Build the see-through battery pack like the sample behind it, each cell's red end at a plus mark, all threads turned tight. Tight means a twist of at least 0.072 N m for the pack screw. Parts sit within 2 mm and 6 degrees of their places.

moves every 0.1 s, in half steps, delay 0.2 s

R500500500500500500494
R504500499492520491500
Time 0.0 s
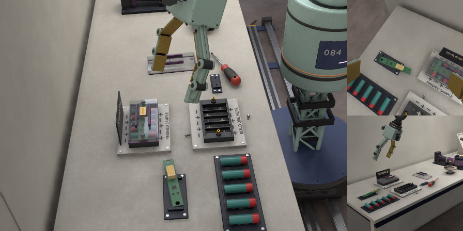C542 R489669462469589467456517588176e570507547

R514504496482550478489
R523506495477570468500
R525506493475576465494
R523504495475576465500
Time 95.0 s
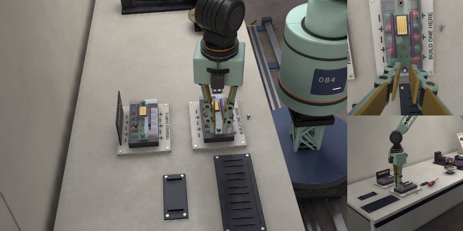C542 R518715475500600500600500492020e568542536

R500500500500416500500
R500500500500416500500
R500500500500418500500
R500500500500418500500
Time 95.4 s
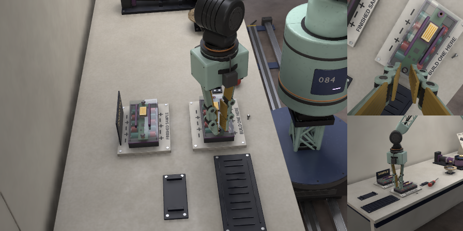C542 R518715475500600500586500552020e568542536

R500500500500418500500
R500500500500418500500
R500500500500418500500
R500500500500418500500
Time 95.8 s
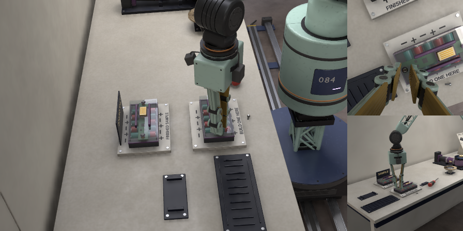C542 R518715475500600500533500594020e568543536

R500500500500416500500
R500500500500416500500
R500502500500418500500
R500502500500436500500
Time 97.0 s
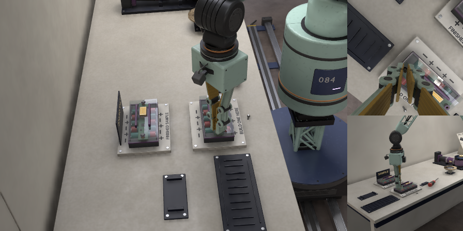C542 R518715475500600500439500579007e568543536

hold
R500500500500534500500
R500500500500570500500
R500500500500584500500
R500500500500582500500
R500500500500582500500
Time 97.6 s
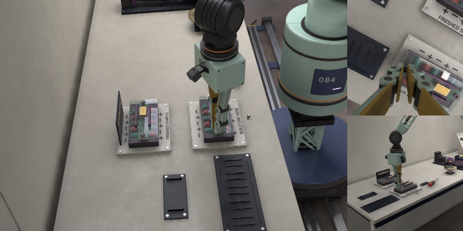C542 R518715475500600500476500597007e568543536

R500500500500584500500
R500500500500584500500
R500500500500582500500
R500500500500582500500
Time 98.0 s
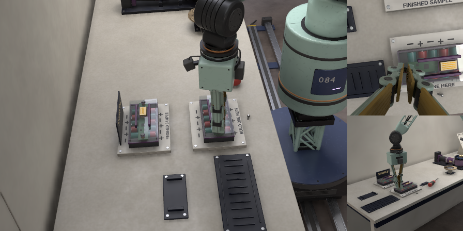C542 R518715475500600500536500593007e568543536

R500500500500584500500
R500500500500584500500
R500500500500582500500
R500500500500582500500
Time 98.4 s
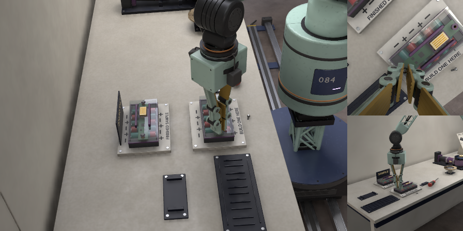C542 R518715475500600500584500555007e568543536

R500500500500584500500
R500500500500584500500
R500498500500582500500
R500498500500582500500
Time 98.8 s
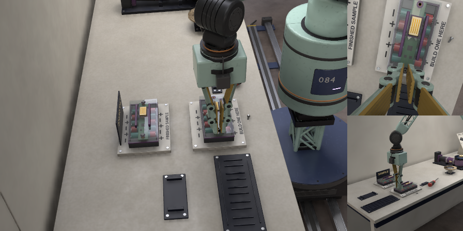C542 R518715475500600500600500496007e568543536

R500498500500584500500
R500498500500584500500
R500498500500582500500
R500498500500582500500
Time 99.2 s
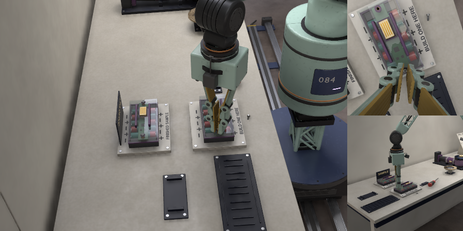C542 R518715475500600500579500439007e568543536

R500498500500582500500
R500498500500584500500
R500498500498584499500
R500498500498582499500
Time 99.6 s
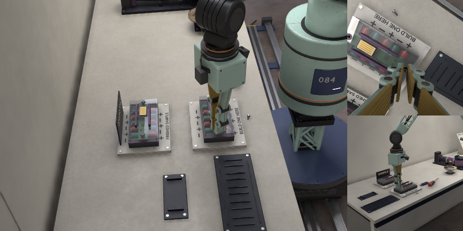C542 R518715475499600500529500404007e568543536

R500498500500582500500
R500498500500582500500
R500498500500582500500
R500498500498584499500
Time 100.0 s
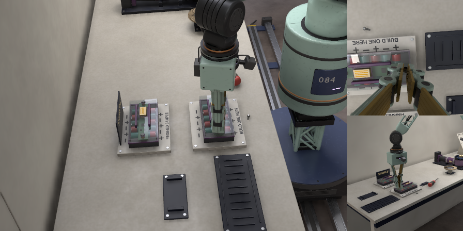C542 R518715475499600501469500405007e568543536

R500498500500584500500
R500498500500582500500
R500498500500582500500
R500498500498584499500
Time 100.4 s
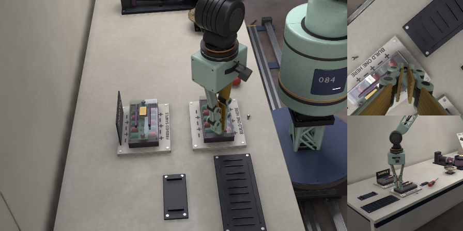C542 R518715475500600500419500441007e568543536

R500498500500584500500
R500498500500582500500
R501498498500582500500
R500498500500582500500
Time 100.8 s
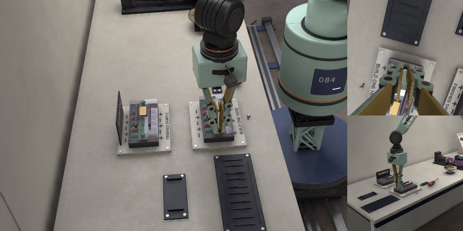C542 R518715475500600501400500499007e568543536

R500498500500570500500
R500498500500540500500
hold
hold
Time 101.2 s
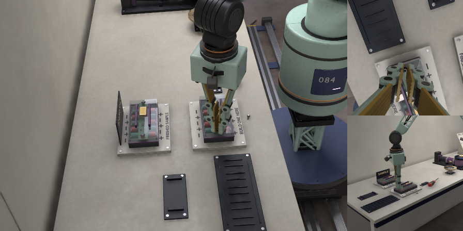C542 R518715475500600500411500545007e568543536

R500498500500498500512
hold
hold
hold
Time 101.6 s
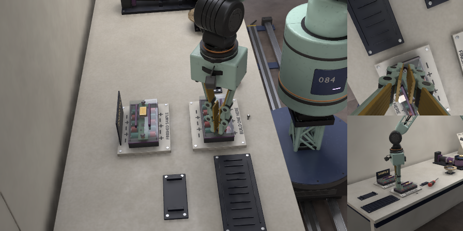C542 R518715475500600500410500545019e568543536

hold
R500500500500474500500
R500500500500440500500
R500500500500420500500
R500500500500416500500
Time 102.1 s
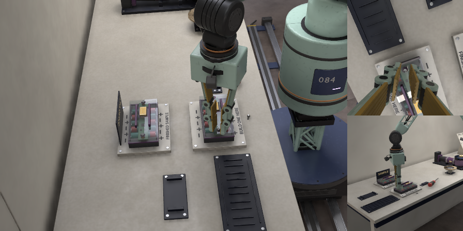C542 R518715475500600500405500532020e568543536

R500500500500416500500
R500500500500418500500
R500500500500418500500
R500500500500418500500
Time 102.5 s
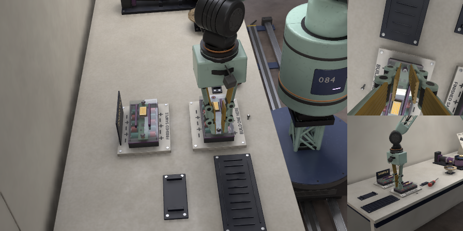C542 R518715475500600500404500471020e568543536

R500500500500416500500
R500500500500416500500
R500498500500418500500
R500498500500418500500
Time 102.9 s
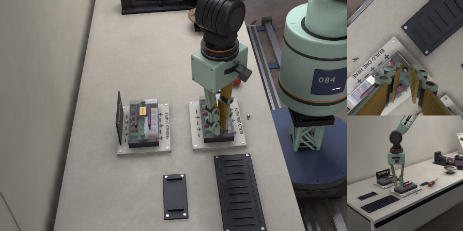C542 R518715475500600500439500421020e568543536

R500500500500418500500
R500502500501418498500
R500500500501418498500
R500500500500418500500
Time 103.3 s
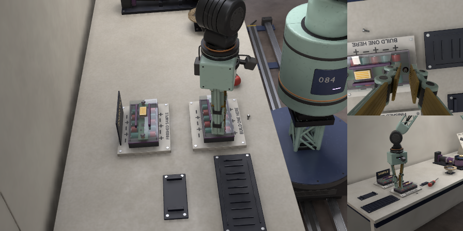C542 R518715475499600500487500401020e568542536

R500500500500416500500
R500500500500416500500
R500500500500418500500
R500500500500418500500
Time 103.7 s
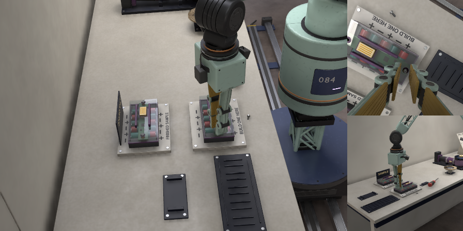C542 R518715475500600500547500412020e568543536

R501500498500418500500
R500500500500418500500
R500500500500416500500
R500500500500416500500
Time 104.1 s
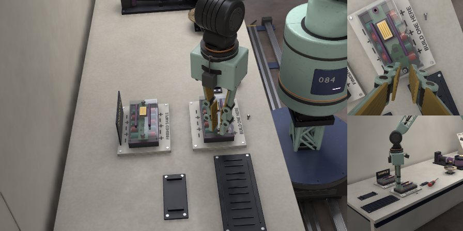C542 R518715475500600500593500462020e568543536

R500500500500418500500
R500500500500418500500
R500500500500418500500
R500500500500418500500
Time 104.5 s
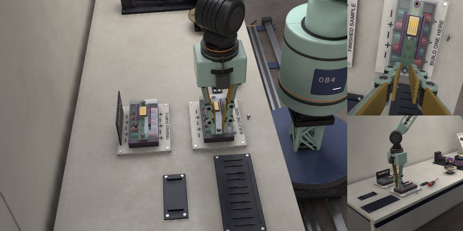C542 R518715475500600500597500523020e568543536

R500500500500418500500
R500500500500418500500
R500500500500418500500
R500500500500416500500
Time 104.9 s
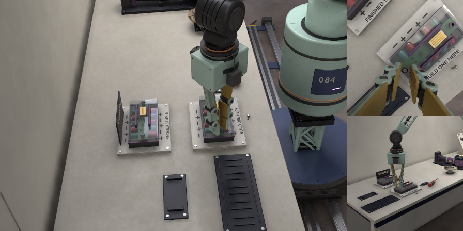C542 R518715475500600500566500575020e568543536

R500500500500418500500
R500500500500418500500
R500500500500418500500
R500500500500416500500
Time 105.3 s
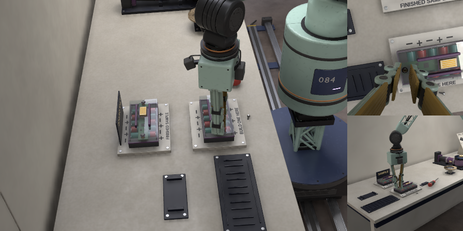C542 R518715475500600500511500599020e568543536

R500500500500416500500
R500502500500424500500
R500502500500452500500
R500500500500482500480
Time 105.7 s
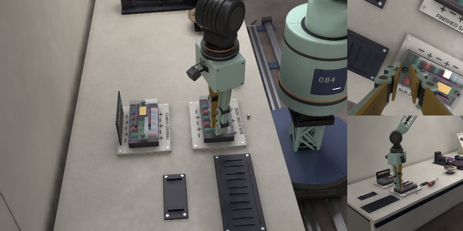C542 R518715475500600500451500587020e568543536

hold
hold
hold
hold
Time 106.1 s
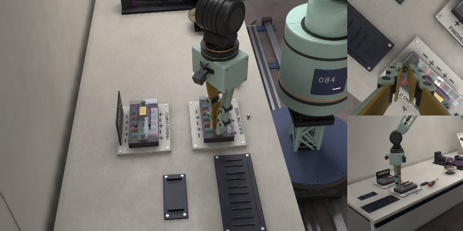C542 R518715475500600500439500579008e568543536

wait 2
R500500500500534500500
R500500500500568500500
R500500500500584500500
R500500500500584500500
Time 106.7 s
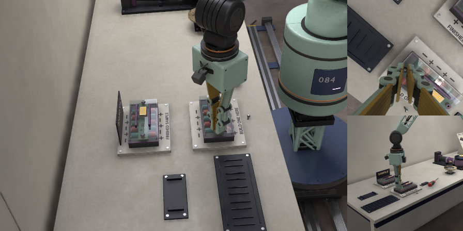C542 R518715475500600500454500589007e568543536

R500500500500582500500
R500500500500582500500
R500500500500582500500
R500500500500584500500
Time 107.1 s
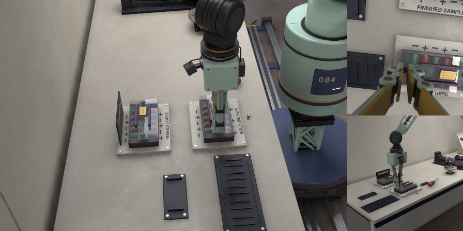C542 R518715475500600500514500599007e568543536

R500500500500584500500
R500500500500582500500
R500500500500582500500
R500500500500582500500
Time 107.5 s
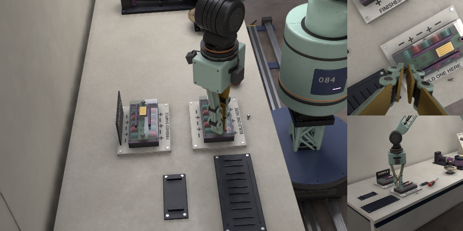C542 R518715475500600500569500573007e568543536

R500500500500582500500
R500500500500582500500
R500500500500584500500
R500500500500584500500
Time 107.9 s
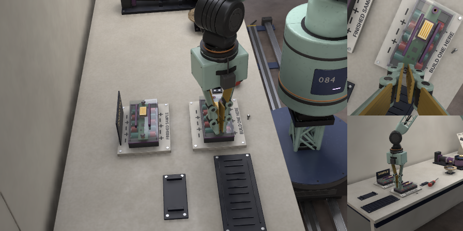C542 R518715475500600500598500520007e568543536

R500500500500584500500
R500500500500582500500
R500500500500582500500
R502500501500582500500
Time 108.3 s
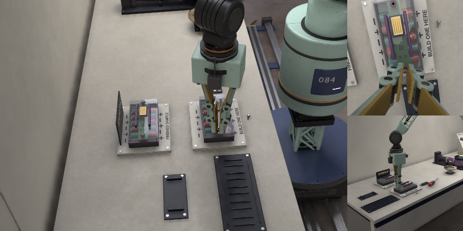C542 R518715475500600500594500466007e568543536

R502500501500582500500
R502500501500582500500
R500500500500584500500
R502500501500584500500
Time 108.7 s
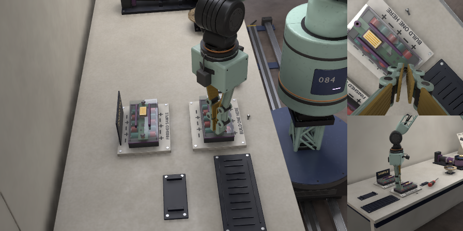C542 R518715475500600500558500418007e568543536

R502500501500582500500
R502500501498582499500
R500500500498582499500
R500500500501582498500
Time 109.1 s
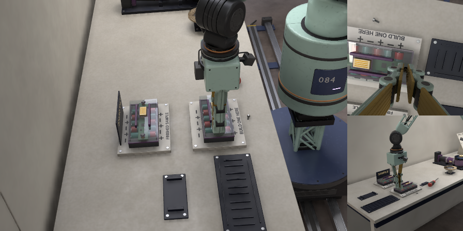C542 R518715475499600500492500400007e568543536

R501500498501582498500
R503500499500584500500
R502500501499584502500
R500500500500582500500
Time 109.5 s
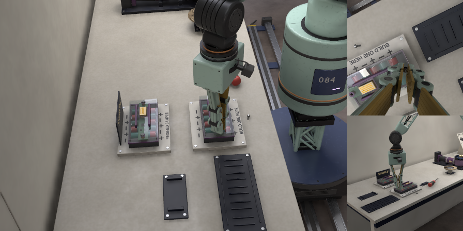C542 R518715475500600501436501423007e568543536

R500500500498582499500
R501500498498582499500
R501500498500582500500
R501500498500582500500
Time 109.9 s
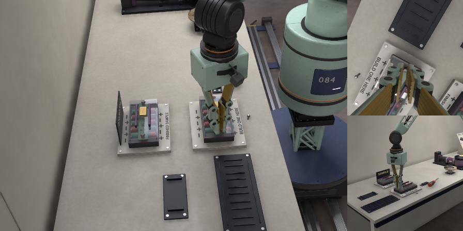C542 R518715475500600500403500475007e568543536

R500498500500584500500
R500498500497570501500
R501498498500538500500
hold
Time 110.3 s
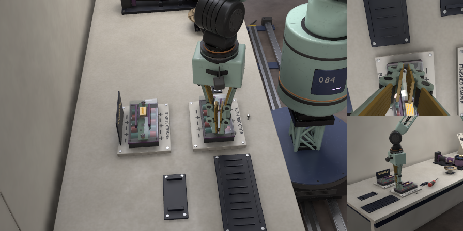C542 R518715475500600500406500535007e568543536

hold
R500498500498498499512
hold
hold
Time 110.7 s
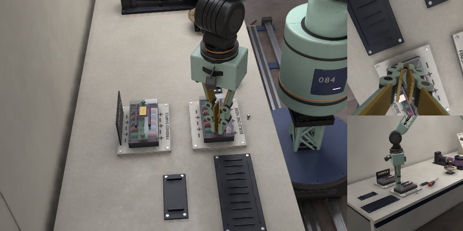C542 R518715475500600501411500545007e568543536

hold
R500502500500498500500
R500500500500472500500
R500500500500440500500
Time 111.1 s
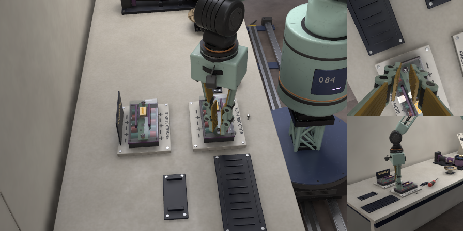C542 R518715475500600500410500544020e568543536

R500498500500422500500
R500500500500418500500
R500500500500416500500
R500500500500416500500
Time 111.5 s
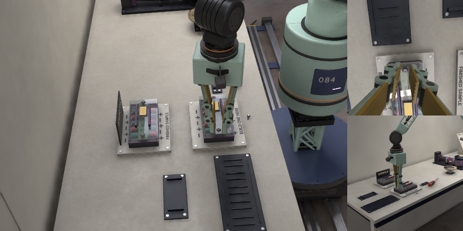C542 R518715475500600500400500509020e568543536

R500500500500416500500
R500500500500418500500
R500500500500418500500
R500500500500418500500
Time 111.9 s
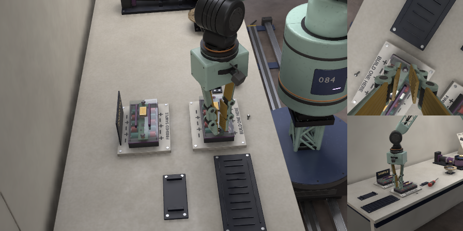C542 R518715475500600500418500443020e568543536

R500500500500416500500
R500500500500418500500
R500500500500418500500
R500500500500418500500
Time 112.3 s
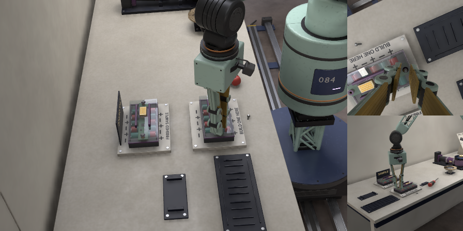C542 R518715475500600500466500406020e568543536

R500500500500416500500
R500500500500416500500
R500500500500418500500
R500500500500418500500
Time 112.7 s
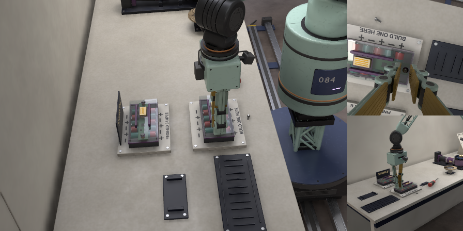C542 R518715475500600500527500404020e568542536

R500500500500418500500
R500500500500418500500
R500500500500418500500
R500500500500416500500
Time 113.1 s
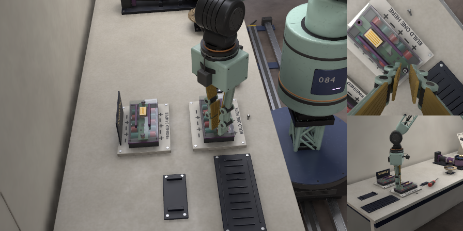C542 R518715475500600500577500436020e568543536

R500500500500416500500
R500500500500418500500
R500500500500418500500
R500500500500418500500
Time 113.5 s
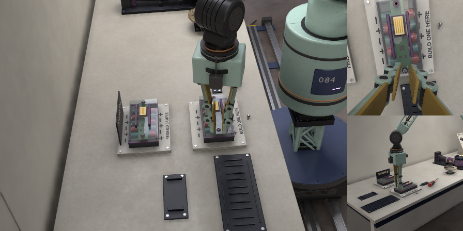C542 R518715475500600500599500486020e568543536

R500500500500418500500
R500500500500418500500
R500500500500416500500
R500500500500416500500
